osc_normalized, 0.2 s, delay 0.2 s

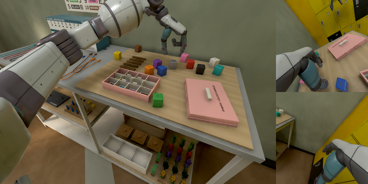R 635 -538 248, 0 0 -100, 100 0 0, 119, tips 21 -14 152, 30 130 154, 6 130 155. L 850 325 131, 1 -5 -100, -40 92 -5, 33, tips 21 -21 153, 22 -93 155, 9 -54 93. Base. Head 40 39. Camera 247 55 378, 59 50 -63, 64 -77 0

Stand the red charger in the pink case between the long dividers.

[0.000, 0.000, 0.000, 0.000, 0.000, 0.000, -1.00, 0.000, 0.000, 0.000, 0.000, 0.000, 0.000, 0.000, 0.000, 0.000, 0.251, -0.124, -0.036, 0.014, 0.014, 0.042, 0.47, 0.000, 0.000, 0.000, 0.000, 0.000, 0.000, 0.000, 0.000, 0.000, 0.000, 0.000, 0.000, 0.000, 0.000]
